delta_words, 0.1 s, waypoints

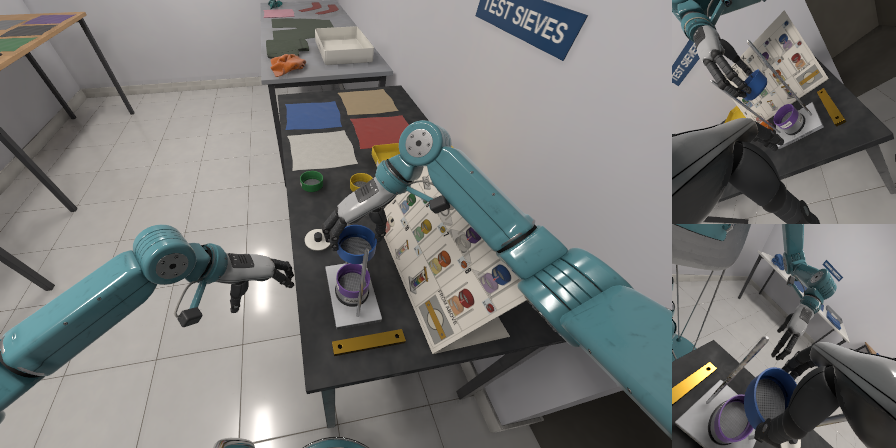R 41 447 358, 0 100 -1, -98 0 -18, 73, tips 15 3 125, 22 91 125, 4 91 125. L -149 530 284, 0 100 0, -86 0 -50, 96, tips 15 12 123, 21 -106 124, 4 -106 125. Base. Head 0 48. Camera 1448, 0 74 67, 100 0 0

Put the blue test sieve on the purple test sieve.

R down 30 cw 4 close 14t501522500i500486500m500493499 L right 0 tipaway 0 close 1t500500500i500500500m500500500 B500500500 E498500
